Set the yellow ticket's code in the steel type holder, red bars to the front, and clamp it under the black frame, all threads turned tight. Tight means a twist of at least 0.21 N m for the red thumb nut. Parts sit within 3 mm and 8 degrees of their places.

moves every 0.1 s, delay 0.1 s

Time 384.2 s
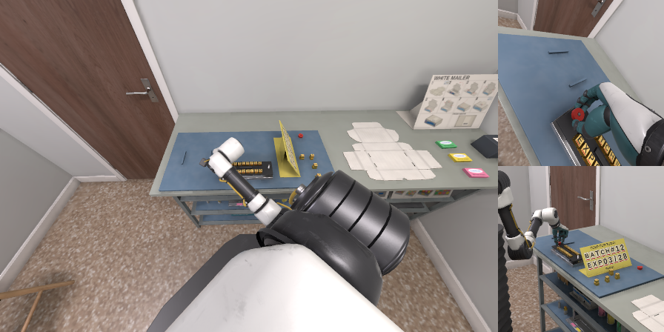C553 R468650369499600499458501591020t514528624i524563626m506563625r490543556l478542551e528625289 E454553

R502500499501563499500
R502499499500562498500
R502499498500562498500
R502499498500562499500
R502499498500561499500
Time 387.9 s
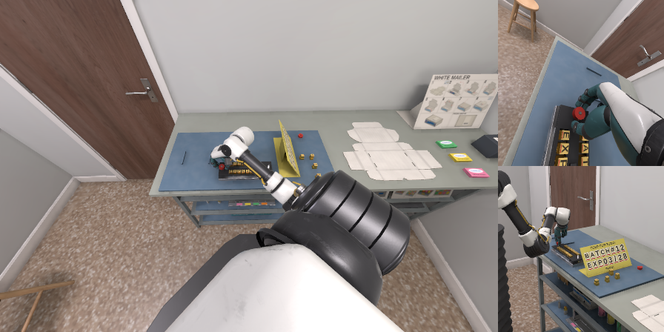C553 R468651368501600500402501520029t515525624i524569626m506568626r490540566l479539559e541618303 E454553

R499497499499454501500
R499497499499469501500i500493500
R500497499500485500500t500501500i500497499m500499500
R500498499500497500500t500506498i499495498m500496499r500500499
R500498499500508500500t500512497i499493498m500494498r500500497l500500498
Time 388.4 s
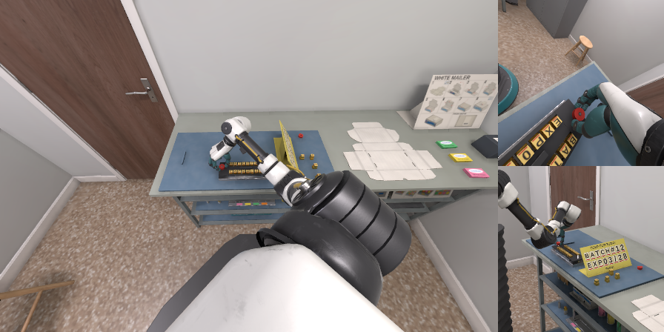C553 R468650368500600500406500465024t516527625i524565626m506568625r490540566l479539559e535611315 E454553

R500498499500519500500t500515496i499492498m500494498
R500498499500536500500r500500497l501500497
R500498499500550500500t501514496i498491497m500493498r500500497
R499498499500558500500l501501498
R499498500500560500500r500500497l500500498
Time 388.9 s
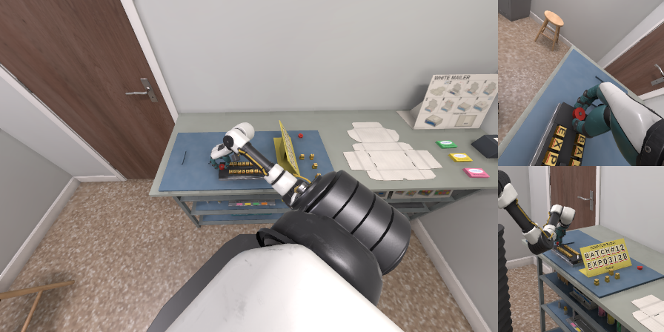C553 R468650368500600499401500515020t515530624i524564626m507566625r490540562l480539556e541615308 E454553

R499498500500559499500
R500498500501559499500r500500497l500500498
R500498500501559499500
R501499500501560499500
R501499501500560499500r499501498l500501498
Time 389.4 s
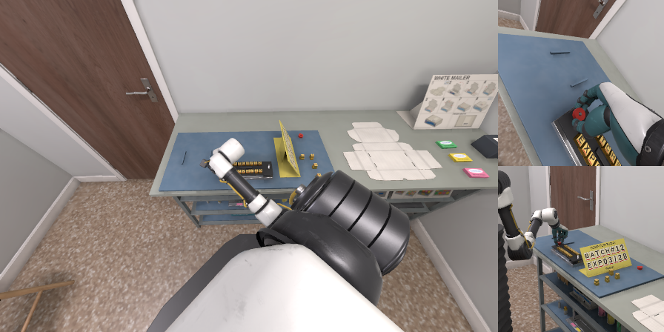C553 R468651368499600499457501590020t515529624i524563626m507566625r491540558l479540553e528625288 E454553

R501498500500560498500
R502498500500560498500
R502498500500560499500i499492498r500502499l500501499
R502498499500560499500
R502498499500559499500
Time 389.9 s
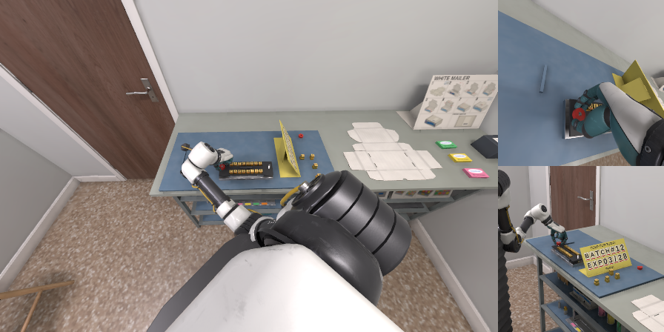C553 R468651368499600499551501586020t516529624i524563626m507565625r490542556l478541551e504622283 E454553

R501498499500547499500
R501498499500532499500t501511497i498494498m499496498
R502498498500516499500t500504499i500498499m500499499
Rt500499500i500502500m500501500
Rt500497500i500504500m500504500
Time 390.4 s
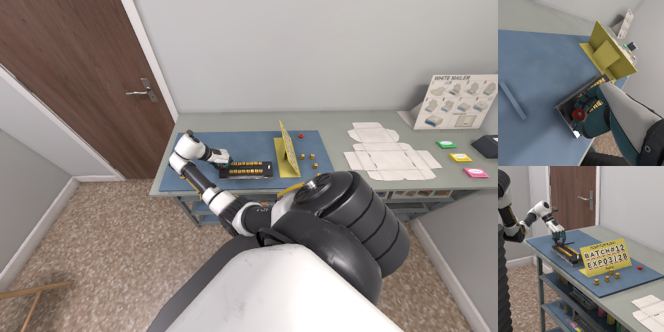C553 R468651368500600500590500543022t516527624i525563625m507565625r490543556l478541551e493615293 E454553

hold
Ri500502500m500502500
hold
hold
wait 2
R499499499
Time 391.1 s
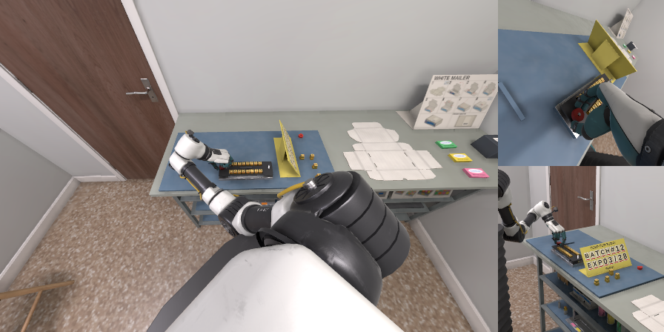C553 R468651368500600500590500543028t516525624i525567626m507569625r490543556l478541551e492615293 E454553

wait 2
Ri500502500r500499502l500499502
Rr500499504l500499503
Ri499501500r500497505l501498506
R500498499500496501500r500499506
R500498499500488501500l500500503
R500499498500473500500r500501503l500500503
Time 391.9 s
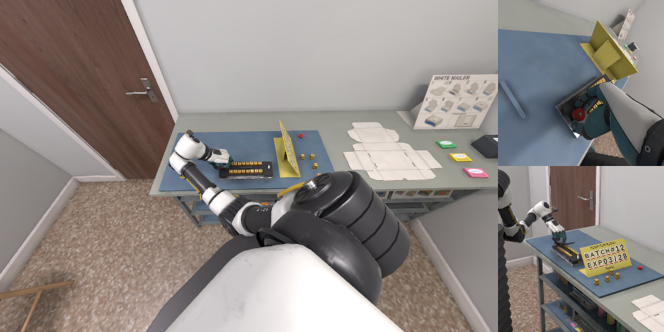C553 R468651368499600500589501546029t516525624i524568626m507569625r490540562l479539557e493615293 E454553

R500499498500456500500r500500502l500500502
R500498498501443500500r500500502
R501497499501437501500l500500501
R501498499501435500500r500500501
R500498499501435500500
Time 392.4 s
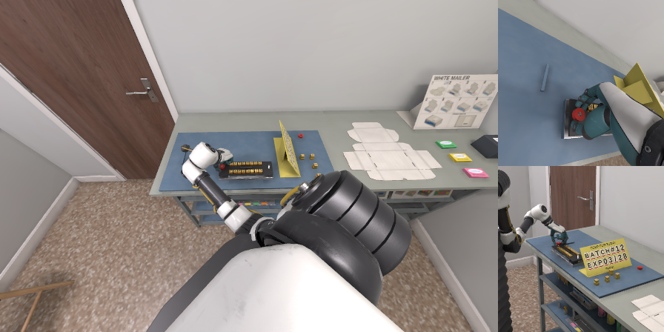C553 R468651368500600499528501596029t516525624i524568626m507569625r490541565l478539559e505622283 E454553

R499498499501436500500
R499498499500438501500l501500500
R500499499500440501500
R500498499500441501500
R499498499500441501500
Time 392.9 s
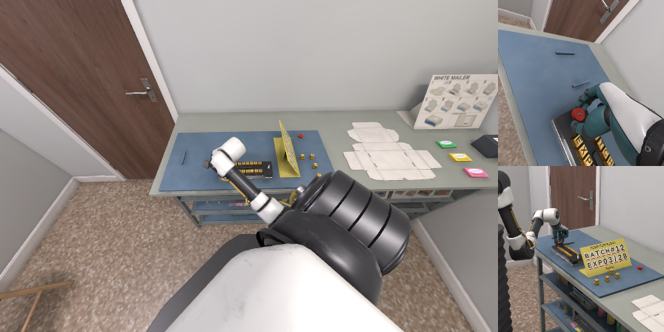C553 R468651368501600500433500574029t516525624i524568626m507569625r490540566l479539559e530624289 E454553

R499498499499440500500
R499498500499439500500
R500498500499438500500
R500498500499440501500t499505500i500495500m500496500
R500497499499452501500i500494500
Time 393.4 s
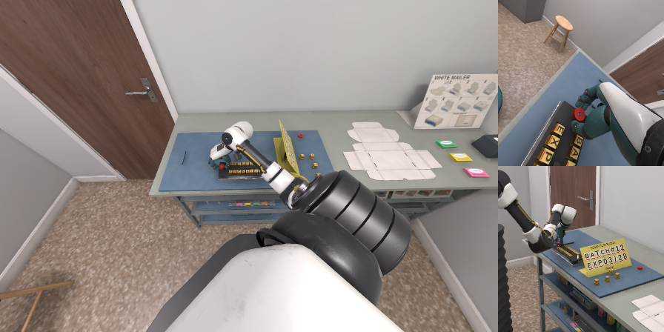C553 R467651368501600501400501494029t516525624i524568626m507569625r490540566l479539559e539614310 E454553

R499497499499466501500i500494500m500496500
R500497499499482500500t500499500i500499500m500496501
Rt500506499i499497499m500499500
R500498499500506500500t500512497i499494498m499497498r500500497l500500498
R500498499500517500500t500515496i499493498m499496497
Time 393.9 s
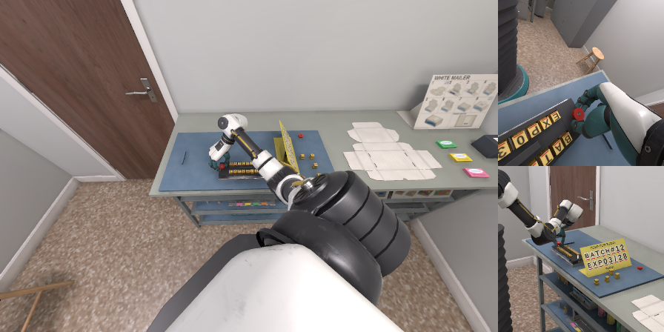C553 R468651368500600500416500447023t516527625i524564626m507565626r490540566l479539559e529610318 E454553

R500498499500533499500r500500497l501500497
R500498499500548499500i499492498m500495499r500500497
R499498498500557500500t502513497r500500497l501500498
R499498498501559501500r500500497l500500498
R499498499500558500500t503515496i498491497m500494497r500500497l500500498
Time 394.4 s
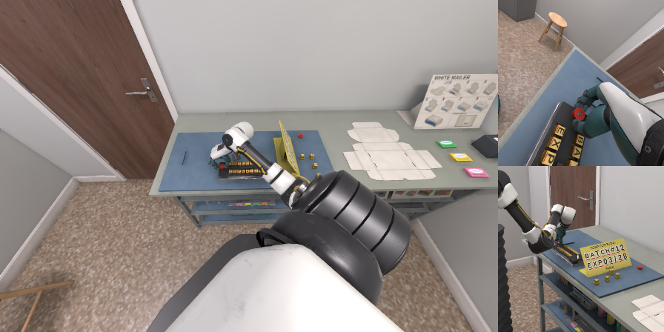C553 R468651368501600500401501511020t514529624i524563626m506564625r490540561l479539556e540614309 E454553

R499499499500558500500t504515496l500500498
R499499499500558500500r500501497l500501498
R499498499501558499500l500501498
R499498499500558499500
R499499499500559499500
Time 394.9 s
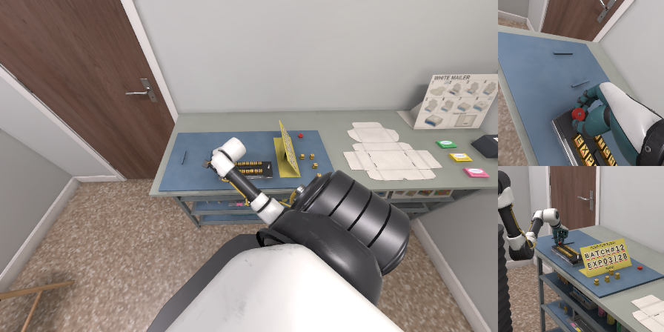C553 R468651368499600499451500587020t514529624i524563625m506564624r491541557l479540552e530624289 E454553

R499499499500560499500t504515496m500495499r499501499l500501499
R499499499499560499500
R499498500499560499500
R499499500499559499500
R499498499500550498500
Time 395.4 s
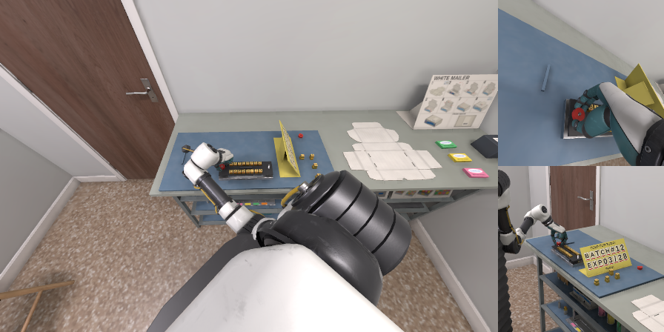C553 R468651368498600500545501589020t514528624i524563625m506564625r490542556l478541551e506623283 E454553

R499498499500537498500t504514496i498493498r500501500
R499498499499521499500t502506499i499497499m500498499
Rt500499500i500501500m500501500r500499500
Rt500497500i500503500m500502500r500499500
Rt501497500i500504500m500503500
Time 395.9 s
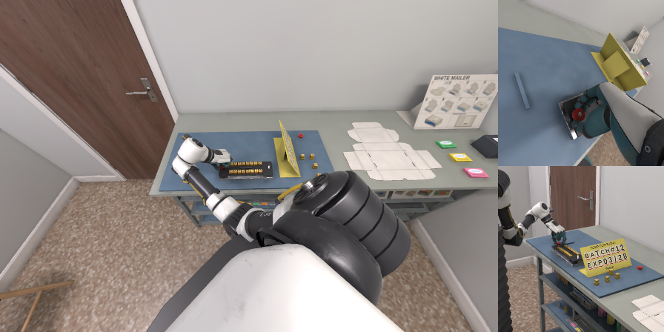C553 R468651368499600500579500562023t514527625i524564625m506565625r490542556l478541551e496618289 E454553

Rm500503500
hold
Ri500501500r500499502l500499501
Rr500499504l500499503
Rr500501505l501497504
Rt500501500r500500506l501499505
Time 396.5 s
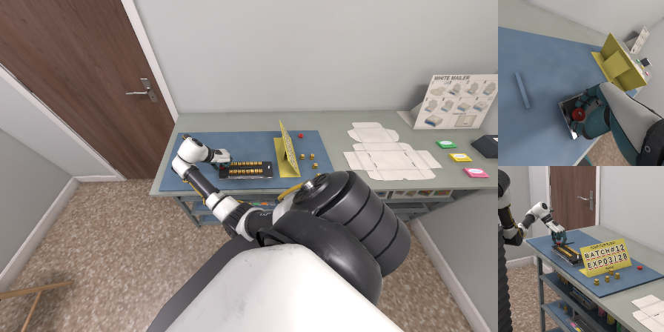C553 R468651368500600500579501562028t515525625i524568625m506568625r490541557l478541552e496617289 E454553

hold
Rr500498503l500500503
Rr500500502
R500498499500498500500r500500502l500500502
R500498499500491500500
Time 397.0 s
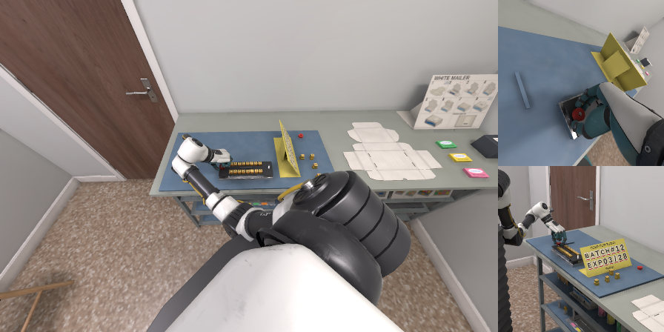C553 R468651368500600500579501562028t515525625i524568625m506568625r490540565l479539558e495617289 E454553

R500499499500479500500
R500499498501462500500
R501499498501449500500
R501498498501441500500
R501498499500440500500
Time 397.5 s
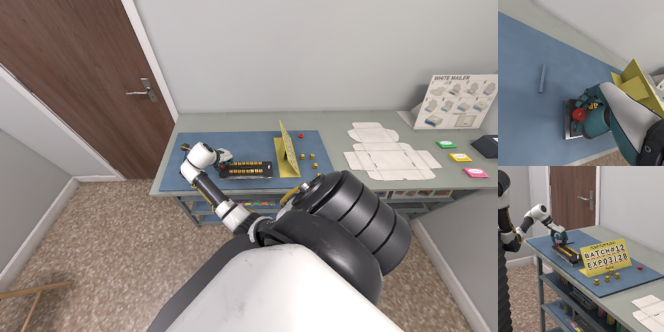C553 R468651368500600499536501593028t515525625i524568625m506568625r490540566l478539559e503622283 E454553

R500498499500439501500
R500498499500440501500
R499498499501440501500
R499498499500441500500
R499499498500442500500
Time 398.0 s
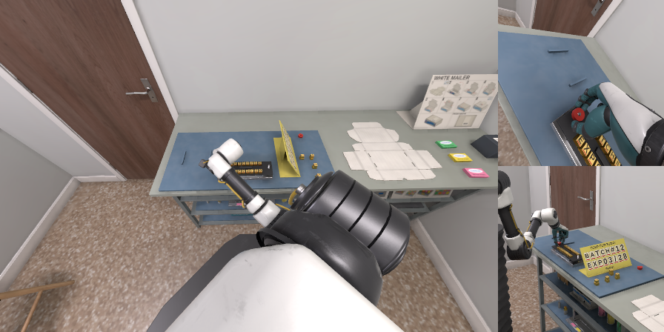C553 R468651368501600500442500581028t515525625i524568625m506568625r490540566l478539559e527625287 E454553

R500498499499443501500
R500499499499442501500
R500498500499441501500
R500498500499440500500
R499497500499442501500t500506500i500495500m500495500
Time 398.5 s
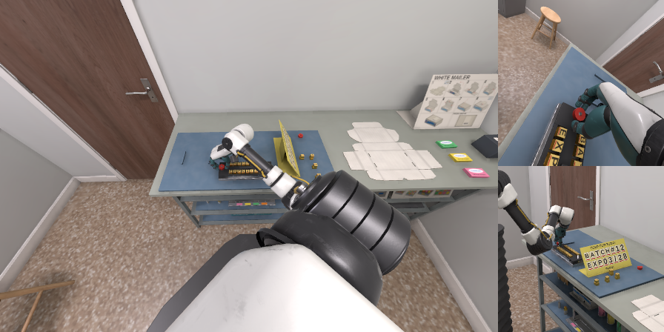C553 R467651368501600500400501499028t515525625i524568625m506568625r490540566l478539559e540616307 E454553

R499497499499453501500
R499497498499468501500t500506500i500495500m500495500
R500497499500484500500t500500499i500499500
R500498499500495500500t500508498i499497499m500498499
R500498499500507499500t500514496i499494498m500496498r500500497l500500498
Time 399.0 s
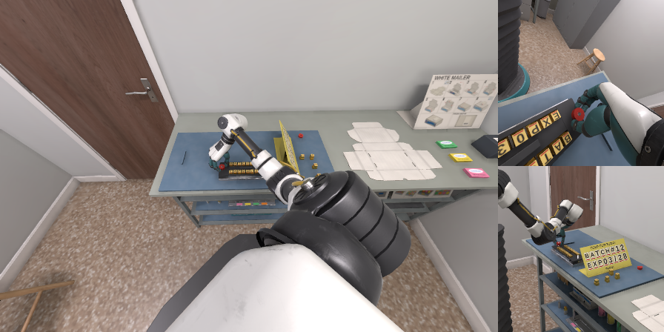C553 R468651368500600500417500444023t516527625i524565626m506564626r490540566l478539559e529609318 E454553

R500498498500518499500t500518495i499492497m500494497l501500497
R500498498500535499500r500500497
R500498498500549500500t502516495r500500497l501501497
R500498498500558500500r500500497
R499498498500560501500r500500497l500500498
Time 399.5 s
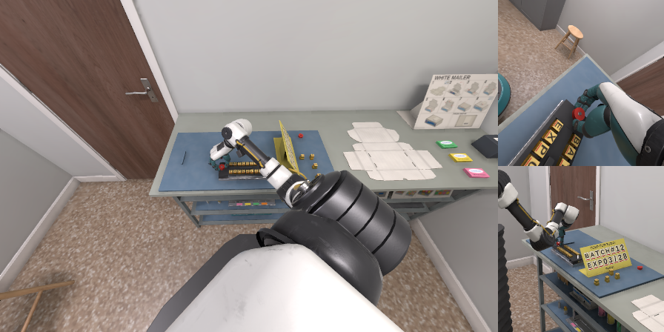C553 R468651368501600500401501490020t514529624i524564625m506564625r490540562l479540556e537613312 E454553

R499498499500559501500t503515496m500493497r500500497l500500498
R499498499501559500500
R499498499501558499500r500501497l500501498
R498498499500558499500
R499498499500559499500
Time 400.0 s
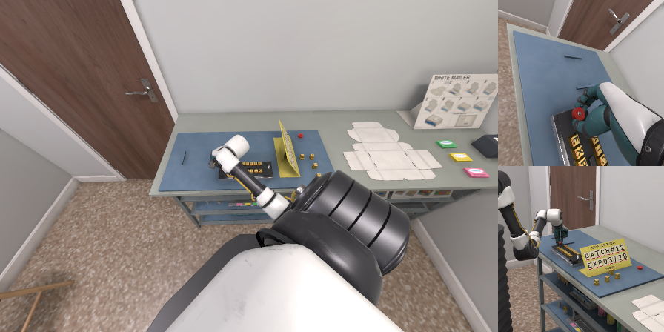C553 R468651368500600499435500576020t514529624i524564625m506564625r490541558l479540553e534623292 E454553

R499498499500561499500r499501499l500501499
R499498499500560499500
R499498500500561499500
R499498500500561499500t503515496r500502499
R499498500500560498500
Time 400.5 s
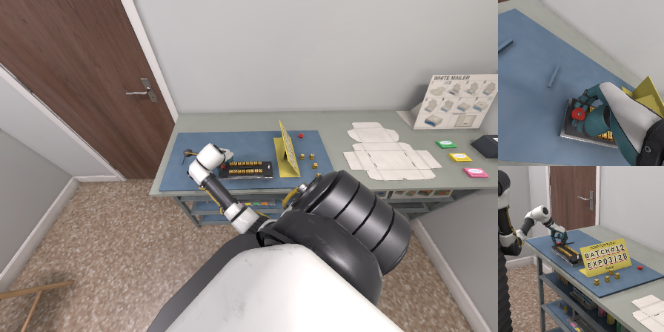C553 R468651368498600499518501598020t514529624i524564625m506564625r490542557l478542551e510624282 E454553

R499498500500550498500
R499498500500535498500t503514497i498494499m500494499
R499498500499519499500t501506499i499498500m500498500
Rt501500500i500501500m500501500r500499500
R500498499t501498500i501503500m500503500
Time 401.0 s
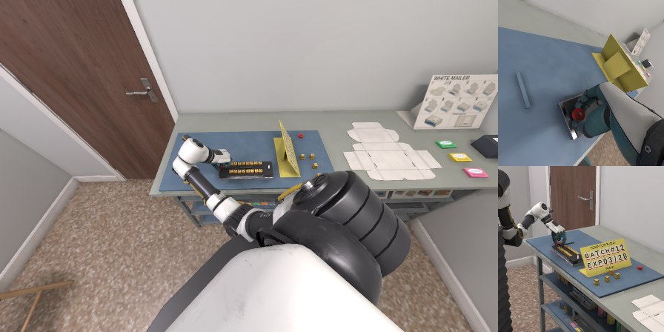C553 R468651368499600500578500562021t514528625i524564625m506564625r490543556l478542551e496618289 E454553

Rt501498500i501503500
Rm500502500
hold
R499498498500500500500
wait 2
R500499499t501499500i499500500r500499504l500499501
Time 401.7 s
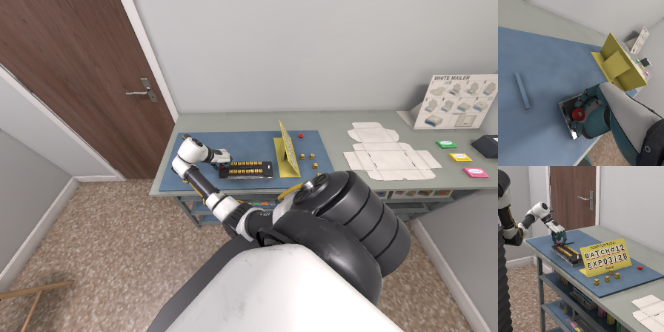C553 R468651368500600500579500562027t514525625i525567625m506567625r490542556l478542551e495617289 E454553

Ri499501500m500501500l501498505
Rt501500500r500499507l500499504
Rr500499505l500499503
Rr500499505l500500502
Rr500500502
